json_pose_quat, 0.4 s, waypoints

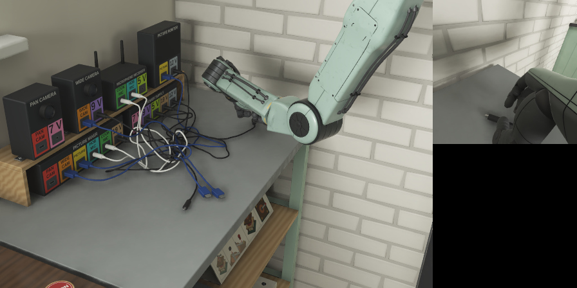R 497 -391 31, 25 -47 -85, -88 -48 0, 10, tips 23 35 129, 23 77 131, 8 52 89, -13 48 80. Base. Camera -47 1004 707, 39 -80 -46, -90 -45 2
{"arm": {"position": [0.497, -0.391, 0.031], "rotation": [0.140, 0.826, -0.492, 0.237], "gripper": 0.010, "thumb": [0.023, 0.035, 0.129], "index": [0.023, 0.077, 0.131], "middle": [0.008, 0.052, 0.089], "ring": [-0.013, 0.048, 0.080]}, "base": [0.000, 0.000, 0.000]}

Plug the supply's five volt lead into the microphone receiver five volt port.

{"arm": {"position": [0.504, -0.405, 0.000], "rotation": [0.141, 0.823, -0.497, 0.236]}}
